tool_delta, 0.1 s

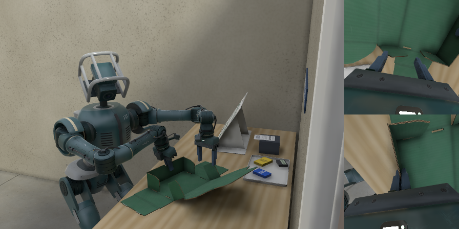R -14 718 1518, 26 95 19, 71 -6 -70, 3. L 158 666 1485, 3 100 -3, -72 4 69, 71. Base. Camera 768, 0 28 96, 100 1 0

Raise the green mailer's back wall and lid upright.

R497503510500499501497 L499534508496500500499 B500500500
